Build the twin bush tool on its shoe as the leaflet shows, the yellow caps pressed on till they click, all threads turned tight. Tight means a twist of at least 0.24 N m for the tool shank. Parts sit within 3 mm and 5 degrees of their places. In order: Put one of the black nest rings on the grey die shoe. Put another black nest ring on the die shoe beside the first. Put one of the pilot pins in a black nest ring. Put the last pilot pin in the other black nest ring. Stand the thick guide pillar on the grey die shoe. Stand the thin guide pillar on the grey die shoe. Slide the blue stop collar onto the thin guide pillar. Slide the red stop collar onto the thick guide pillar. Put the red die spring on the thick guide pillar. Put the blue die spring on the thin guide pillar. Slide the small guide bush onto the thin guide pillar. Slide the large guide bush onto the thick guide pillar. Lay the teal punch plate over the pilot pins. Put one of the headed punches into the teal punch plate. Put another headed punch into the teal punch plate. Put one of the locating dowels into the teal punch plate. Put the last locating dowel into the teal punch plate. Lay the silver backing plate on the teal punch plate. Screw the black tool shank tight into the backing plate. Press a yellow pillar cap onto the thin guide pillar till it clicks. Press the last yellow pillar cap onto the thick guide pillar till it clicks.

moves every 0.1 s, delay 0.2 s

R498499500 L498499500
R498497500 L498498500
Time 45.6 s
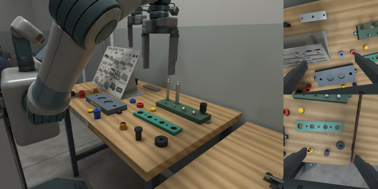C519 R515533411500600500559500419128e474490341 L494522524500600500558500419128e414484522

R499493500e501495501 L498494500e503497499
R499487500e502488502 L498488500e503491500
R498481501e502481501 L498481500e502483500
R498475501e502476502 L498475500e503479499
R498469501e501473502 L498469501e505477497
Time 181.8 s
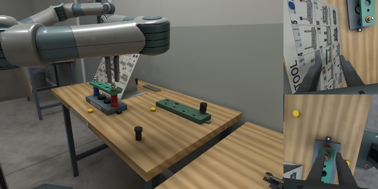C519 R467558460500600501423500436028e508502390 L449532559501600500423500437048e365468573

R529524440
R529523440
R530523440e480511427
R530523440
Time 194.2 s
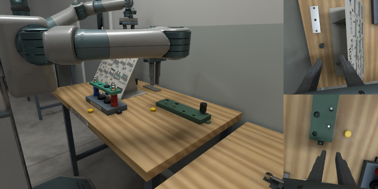C519 R518569490500600500423500436026e527507406 L479521587501600500423500437048e394466583

L511559509e516530504
L510559509501500500500e516532503
L510559508e516533502
L510559509e517535501
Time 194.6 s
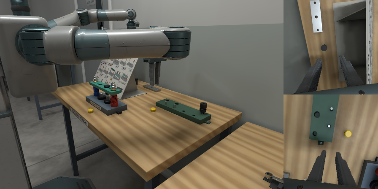C519 R518569490500600500423500436026e527507406 L483541591500600500423500437048e397476585

L511559509e517534499
L510556509
L508547507
L506535505
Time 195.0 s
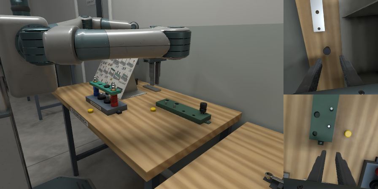C519 R518569490500600500423500436026e527507406 L487561594499600500423500436048e402486586

L503519502
L501508501
hold
hold
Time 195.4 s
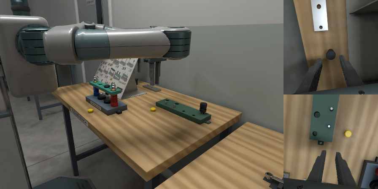C519 R518569490500600500423500436026e527507406 L490575596500600500423500436048e406495586

hold
Le506493495
Le508487493
L499498499e510480490
Le511480489
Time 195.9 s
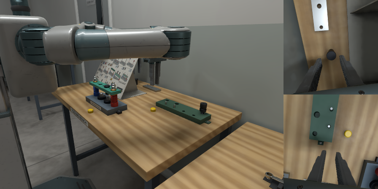C519 R518569490500600500423500436026e527507406 L490576597500600500423500436048e406495586

Le511478487
Le512481487
Le513482486
Le512484486
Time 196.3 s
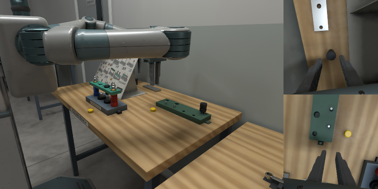C519 R518569490500600500423500436026e527507406 L490576596500600500423500437048e408487583

Le512487487
hold
hold
hold
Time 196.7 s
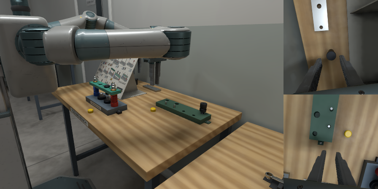C519 R518569490500600500423500436026e527507406 L490576596500600500423500437048e411479578

hold
L499503499
L499508499499500500500
L498512499e503517504
L498513500e502519505
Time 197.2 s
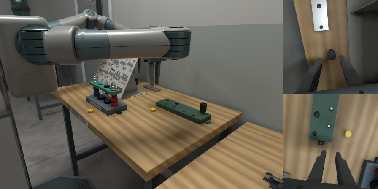C519 R518569490500600500423500436026e527507406 L490576596500600500423500437048e411478578

L498509500
hold
hold
L499499499
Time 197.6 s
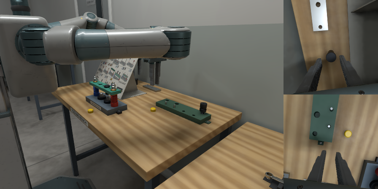C519 R518569490500600500423500436026e527507406 L490580596500600499423499437048e411482579

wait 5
L498499500
hold
hold
L499503499
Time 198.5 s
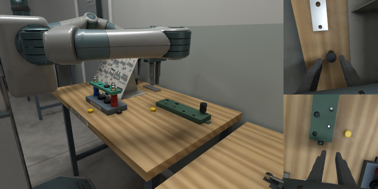C519 R518569490500600500423500436026e527507406 L489581596500600499423499437048e411483579

L499507498e502513502
L499513498e501519504
L498516499e499525507
L498517500e500523505
